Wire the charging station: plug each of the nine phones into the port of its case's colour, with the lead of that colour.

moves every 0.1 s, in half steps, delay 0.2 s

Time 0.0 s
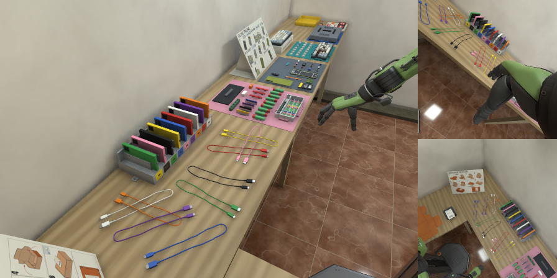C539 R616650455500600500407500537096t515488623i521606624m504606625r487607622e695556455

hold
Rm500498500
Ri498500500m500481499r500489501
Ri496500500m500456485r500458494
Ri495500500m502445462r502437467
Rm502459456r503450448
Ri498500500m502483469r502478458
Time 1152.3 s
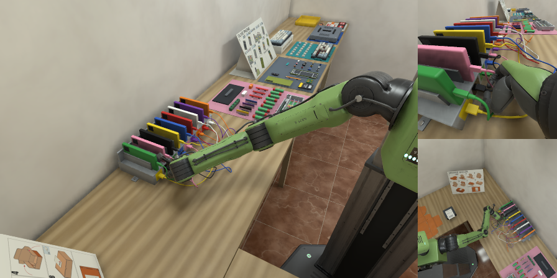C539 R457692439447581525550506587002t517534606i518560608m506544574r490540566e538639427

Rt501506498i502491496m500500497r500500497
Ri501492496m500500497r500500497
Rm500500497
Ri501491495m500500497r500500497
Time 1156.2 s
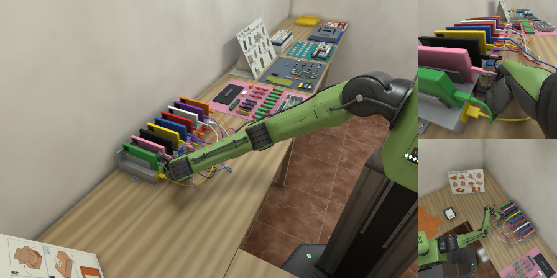C539 R456691441447581525549506587000t515537605i518557609m506545563r490544556e538639427

hold
Ri501491495
R500500500t503505498
hold
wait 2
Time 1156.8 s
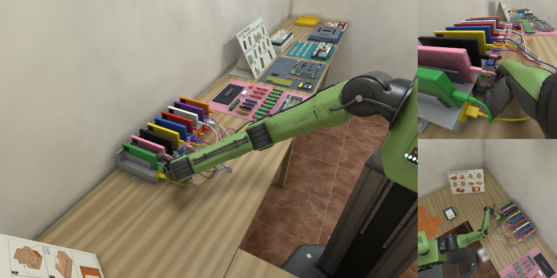C539 R457692440447581525549505587000t516536605i518557609m506545563r490544556e538639427

R500500500500500500500
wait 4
Rt502505498i502494496m500500501r500499501
Rt501500500i500500498m500499505r500498505
Rt501495501i499506499m500497508r500496507
Rt501493502i499508499m500499508r500498507
Rt501492503m500498504r500499506
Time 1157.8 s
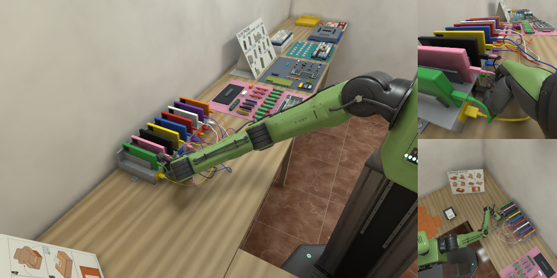C539 R457692440447581525549505587000t517535605i518558607m507543567r490541560e538639428

Rt501494501m500500503
Rt502495501m500501504
Rt501500499m499502505
Rt500502500m499502504
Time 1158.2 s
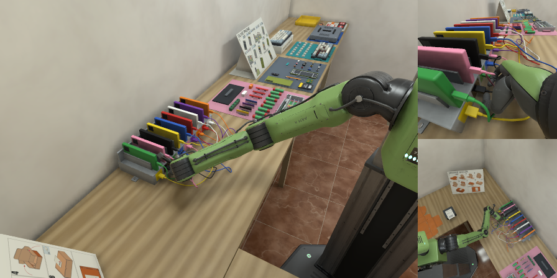C539 R457691440447581525549505587010t517528607i518565607m507542572r490540566e538639428

hold
R501500497
R500502496m500501500
R500502493498500501500
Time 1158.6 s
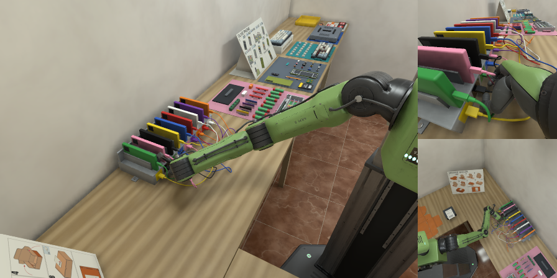C539 R457691441447581525549505587010t518529607i518565607m506544576r490540566e538639427

R505500492m501500499
R508496495501500502500
R512494497502500503500
R513490499503500505500m500500499
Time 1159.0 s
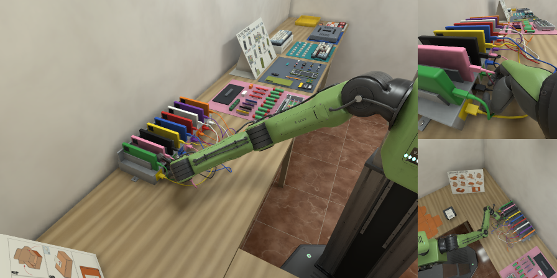C539 R457692439446581525549506587010t518530607i518565607m506544575r490540566e539639428

R517486501504500507500
R518482503505500508500
R521480503506500510500m500499500
R521476499506500510500
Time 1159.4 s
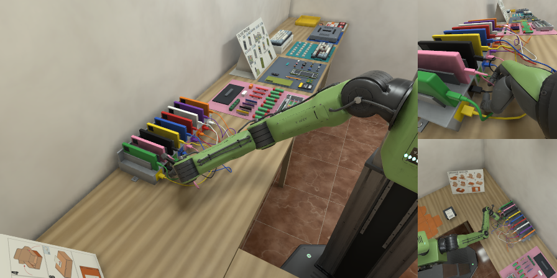C539 R460689439443578527549505587010t518530607i518565607m506544574r490540566e542639432

R523472495506500510500
R524466490505500508500
R527458483505502508500
R528448477505502508500
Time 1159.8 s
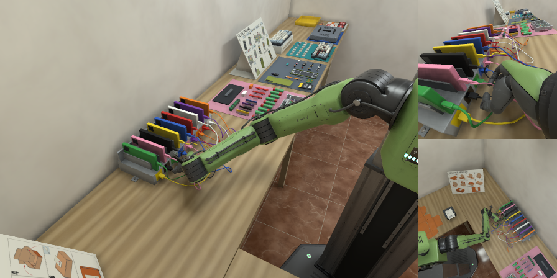C539 R465683438437572530548505587009t518530607i518565607m506543574r490540566e545638437

R528442473506500506500
R519456478i499499501
R510478489
hold
